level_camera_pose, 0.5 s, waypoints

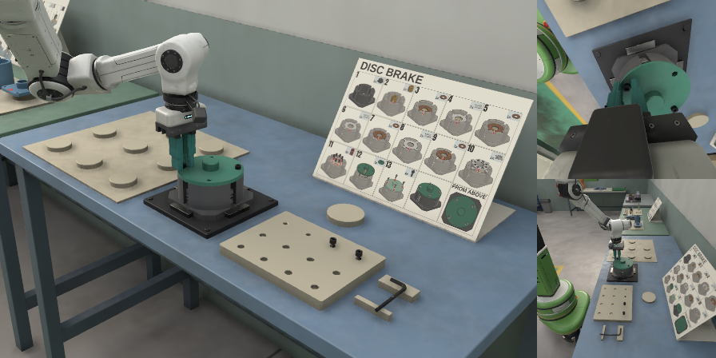R -165 545 1206, 0 100 0, 75 0 66, 18. Base. Camera 641, 1 43 90, 100 -3 0
R459636551500600500575500566018 B500500500

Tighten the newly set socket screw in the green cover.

R459636551500600500577500564000
